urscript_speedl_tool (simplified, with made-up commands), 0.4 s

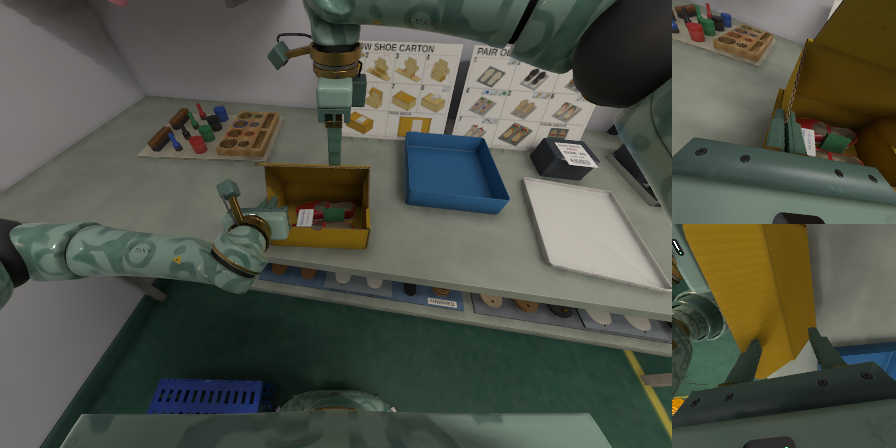R -1 245 373, 0 100 0, 4 0 100, 66. L -144 375 353, 1 38 92, 100 -4 1, 3. Base. Head 0 52. Camera 495, 0 79 62, 100 0 0

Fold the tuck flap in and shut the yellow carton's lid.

right: speedl(in_tool([0.000, -0.012, 0.093, 0.00, 0.00, -0.01]), a=5)
right: rq_move(116)
left: speedl(in_tool([0.000, 0.000, 0.000, 0.00, 0.00, 0.00]), a=5)
left: rq_move(245)
set_base([0.000, 0.000, 0.000])
set_head([0.00, 0.00])
